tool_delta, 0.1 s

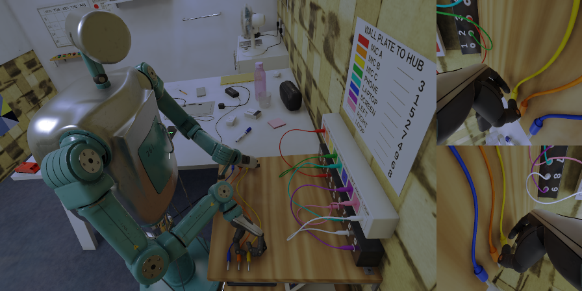R -22 766 411, -19 73 -66, 98 17 -9, 7, tips 18 31 106, 18 63 108, 7 43 74. L 10 766 840, -7 73 68, -98 -17 8, 7, tips 18 -31 106, 18 -63 108, 6 -44 74. Base. Camera 778, -9 60 79, 99 15 0

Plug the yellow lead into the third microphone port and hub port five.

R504502504500500500501t500500500i500500500m500500500 L505497505500500500499t500500500i499500500m500500500 B500500500
